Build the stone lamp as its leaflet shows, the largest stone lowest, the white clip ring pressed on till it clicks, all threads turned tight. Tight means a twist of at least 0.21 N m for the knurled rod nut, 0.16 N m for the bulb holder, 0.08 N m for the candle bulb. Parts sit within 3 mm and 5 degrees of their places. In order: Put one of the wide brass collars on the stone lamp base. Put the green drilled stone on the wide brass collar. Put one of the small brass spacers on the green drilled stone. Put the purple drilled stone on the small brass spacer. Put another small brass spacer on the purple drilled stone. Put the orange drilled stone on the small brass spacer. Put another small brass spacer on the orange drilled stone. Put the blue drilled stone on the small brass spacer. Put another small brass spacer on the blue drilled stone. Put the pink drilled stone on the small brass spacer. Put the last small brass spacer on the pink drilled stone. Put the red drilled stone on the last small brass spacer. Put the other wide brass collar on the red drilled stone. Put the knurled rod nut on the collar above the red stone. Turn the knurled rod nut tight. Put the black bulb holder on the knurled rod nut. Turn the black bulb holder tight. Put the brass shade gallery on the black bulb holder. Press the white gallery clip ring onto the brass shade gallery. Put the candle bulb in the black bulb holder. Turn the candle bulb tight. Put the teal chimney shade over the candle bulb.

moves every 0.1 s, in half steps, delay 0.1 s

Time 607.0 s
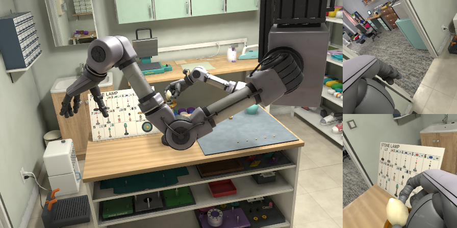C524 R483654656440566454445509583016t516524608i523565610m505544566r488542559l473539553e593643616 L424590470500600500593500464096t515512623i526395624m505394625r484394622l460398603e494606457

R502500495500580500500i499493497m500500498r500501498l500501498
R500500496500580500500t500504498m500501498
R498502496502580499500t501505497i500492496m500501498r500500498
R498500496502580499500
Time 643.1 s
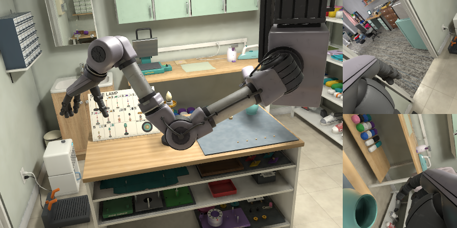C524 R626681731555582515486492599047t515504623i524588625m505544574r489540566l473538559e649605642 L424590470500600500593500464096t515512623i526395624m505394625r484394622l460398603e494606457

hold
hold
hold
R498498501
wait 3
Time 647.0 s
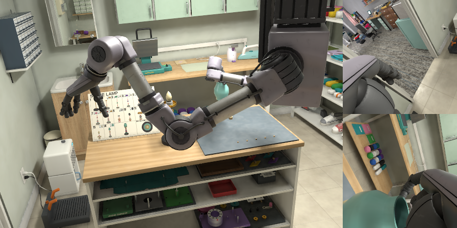C524 R564651698553582523472491596032t515514612i524578613m505545562r488543555l472540551e618634630 L424590470500600500593500464096t515512623i526395624m505394625r484394622l460398603e494606457

R397438445500494500500
R397438445499494498500
R397438445499494498500
R397438445500494500500
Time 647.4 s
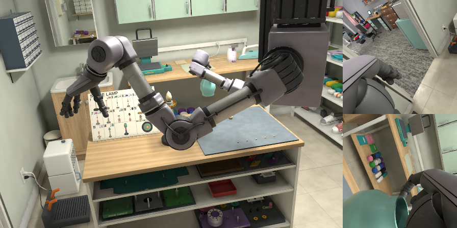C524 R542638687552582525468492594032t515514612i524578613m505545562r488543555l472540551e589640619 L424590470500600500593500464096t515512623i526395624m505394625r484394622l460398603e494606457

R397438445500494500500
R398438446500494500500
R399438446500494500500
R402440446500494500500
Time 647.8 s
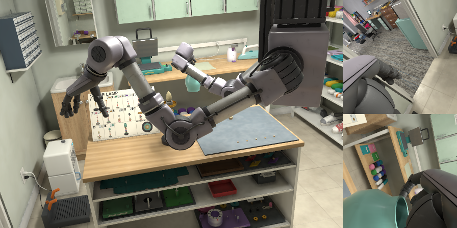C524 R520624675551582527464492593032t515514612i524578613m505545562r488543555l472540551e563633607 L424590470500600500593500464096t515512623i526395624m505394625r484394622l460398603e494606457

R406446449500494500500
R421456458500494500500
R434470463
R444484469
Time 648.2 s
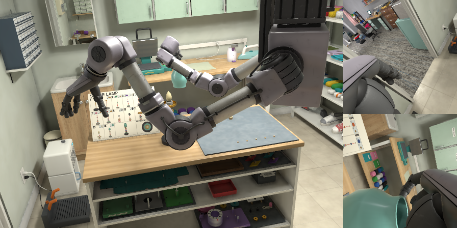C524 R501614665550581529460492591032t515514612i524578613m505545562r488543555l472540551e546621598 L424590470500600500593500464096t515512623i526395624m505394625r484394622l460398603e494606457

R451500475
R453510476
R459516477
R462516480
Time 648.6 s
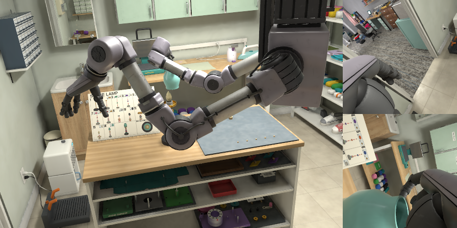C524 R490614659550581529460492591032t515514612i524578613m505545562r488543555l472540551e540615593 L424590470500600500593500464096t515512623i526395624m505394625r484394622l460398603e494606457

R472524487
R486540493
R499556498
R502564499
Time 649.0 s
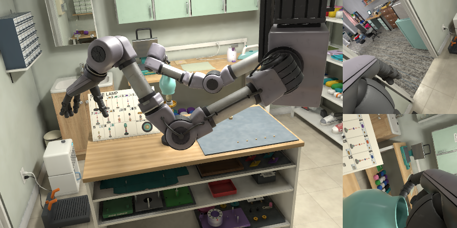C524 R486621657550582529460492591032t515514612i524578613m505545562r488543555l472540551e538614591 L424590470500600500593500464096t515512623i526395624m505394625r484394622l460398603e494606457

R500562500
R500550500
R501528502
hold
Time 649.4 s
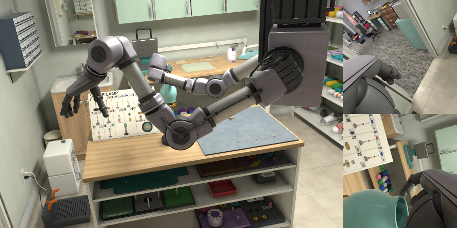C524 R486633657550582529460492591032t515514612i524578613m505545562r488543555l472540551e541619589 L424590470500600500593500464096t515512623i526395624m505394625r484394622l460398603e494606457

hold
hold
hold
R500498500498500505500
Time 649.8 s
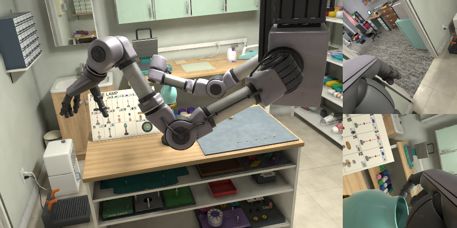C524 R486634657550582529460492591032t515514612i524578613m505545562r488543555l472540551e542619589 L424590470500600500593500464096t515512623i526395624m505394625r484394622l460398603e494606457

R502498504495500513500
R505498506491500519500
R507500506488500521500
R509504505489500519500
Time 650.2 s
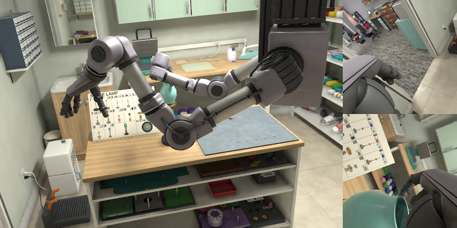C524 R486634657541588525461492592032t515514612i524578613m505545562r488543555l472540551e544621590 L424590470500600500593500464096t515512623i526395624m505394625r484394622l460398603e494606457

R511504506492500515500
R512502507
R512502507
R512500507
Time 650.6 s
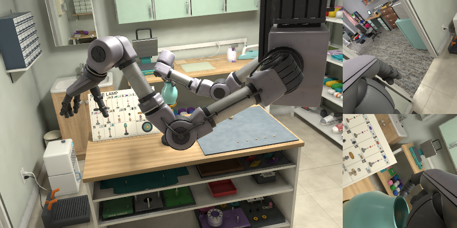C524 R488635658533592521461493592032t515514612i524578613m505545562r488543555l472540551e547625592 L424590470500600500593500464096t515512623i526395624m505394625r484394622l460398603e494606457

R510502507503500496500
R501502502505500491500
R494504496506500489500
R488504493507500488500
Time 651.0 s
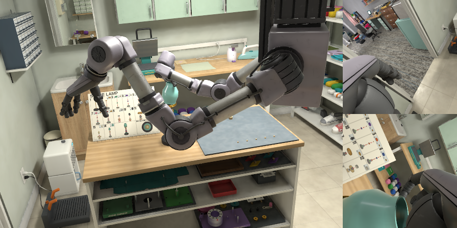C524 R490636659537590523461493592032t515514612i524578613m505545562r488543555l472540551e548626592 L424590470500600500593500464096t515512623i526395624m505394625r484394622l460398603e494606457

R485504492508500485500
R480502490509500482500
R480500490508500485500
R488500493505500491500
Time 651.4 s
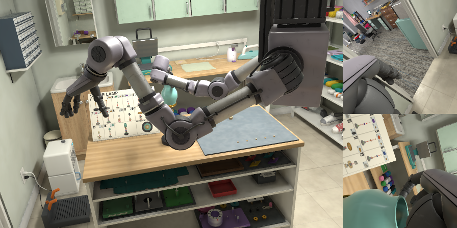C524 R487637658547583528460492591032t515514612i524578613m505545562r488543555l472540551e544622590 L424590470500600500593500464096t515512623i526395624m505394625r484394622l460398603e494606457

hold
hold
hold
R498504501
R498508501t501507499i499493498
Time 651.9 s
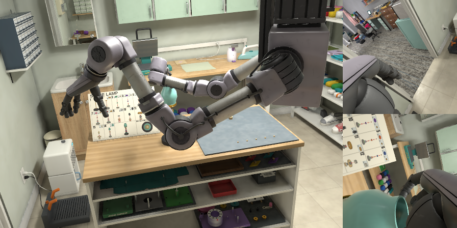C524 R486637657549582529460492591032t515514612i524578613m505545562r488543555l472540551e543620589 L424590470500600500593500464096t515512623i526395624m505394625r484394622l460398603e494606457

Rt501502500i500498500
R500502500t500500501i500500501
Rt500499501i500501501
Rt500499502i500501502
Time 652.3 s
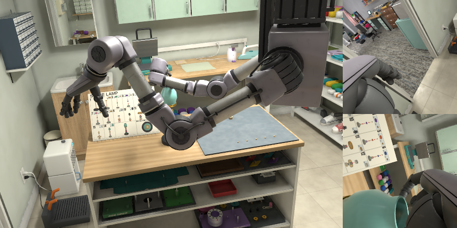C524 R486638657549582529460492591034t515513612i524579613m505545562r488543555l472540551e543621589 L424590470500600500593500464096t515512623i526395624m505394625r484394622l460398603e494606457

Ri500501502
Rt500497505i500503505
R500500500t500492510i500506509m500499503r500499503l500499502
Rt500493508i500506507m500499506r500497506l500499504
Rt500496504r500497507l500499505
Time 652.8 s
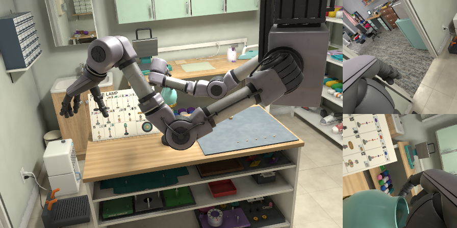C524 R486638657549582529460492591040t515509618i524584620m505545563r488543556l472540551e543621589 L424590470500600500593500464096t515512623i526395624m505394625r484394622l460398603e494606457

Ri500501501m500500506r500498506l500499505
Rm500500506r500500505l500499504
Rm500500505l500499503
Rl500500502
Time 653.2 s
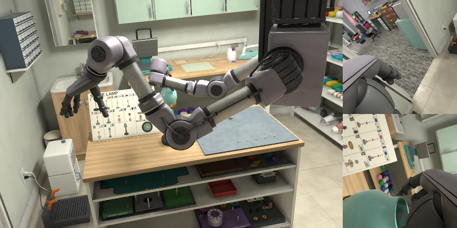C524 R486638657549582529460492591045t515505622i524588624m505544571r489540564l473538557e543621589 L424590470500600500593500464096t515512623i526395624m505394625r484394622l460398603e494606457

Rm500500502r500500501
R499496498m500500501l500500501
R491480495
R482464484
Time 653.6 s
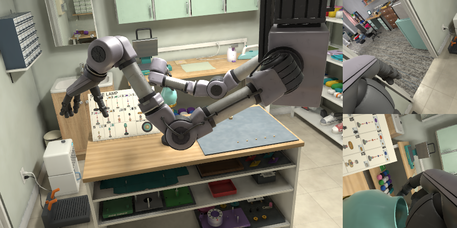C524 R486637657549582529460492591046t515505622i524588624m505544574r489540566l473538559e543621589 L424590470500600500593500464096t515512623i526395624m505394625r484394622l460398603e494606457

R465462454
R455472424
R447478406
R451484410
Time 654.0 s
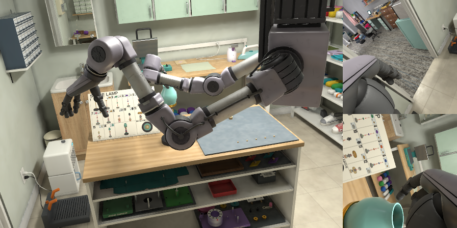C524 R478630645549582529460492591046t515505622i524588624m505544574r489540566l473538560e538614584 L424590470500600500593500464096t515512623i526395624m505394625r484394622l460398603e494606457

R462488427
R475492452
R487496477
R496500491500500500500
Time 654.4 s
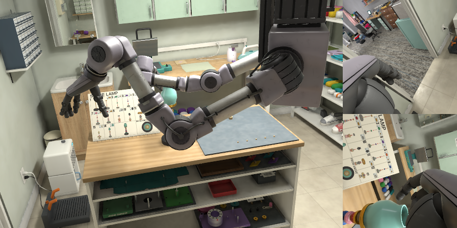C524 R470628632549582529460491591046t515505622i524588624m505544574r489540566l473538560e533607576 L424590470500600500593500464096t515512623i526395624m505394625r484394622l460398603e494606457

hold
hold
R501500502
hold
hold
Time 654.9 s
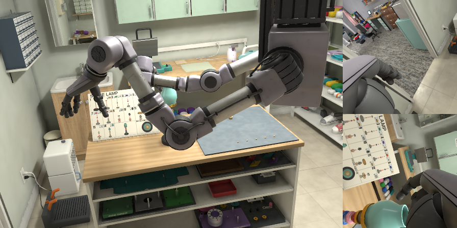C524 R470628631549582529460491591046t515505622i524588624m505544574r489540566l473538560e533607576 L424590470500600500593500464096t515512623i526395624m505394625r484394622l460398603e494606457

hold
hold
hold
hold
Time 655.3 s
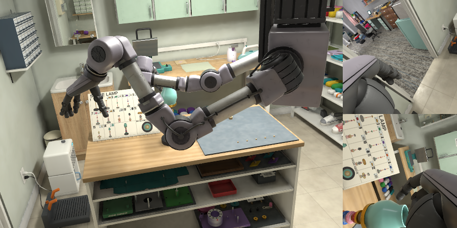C524 R470628631549582529460491591046t515505622i524588624m505544574r489540566l473538560e533607576 L424590470500600500593500464096t515512623i526395624m505394625r484394622l460398603e494606457

hold
hold
hold
hold
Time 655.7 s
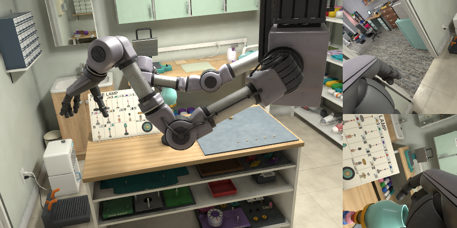C524 R470628631549582529460491591046t515505622i524588624m505544574r489540566l473538560e533607576 L424590470500600500593500464096t515512623i526395624m505394625r484394622l460398603e494606457

done
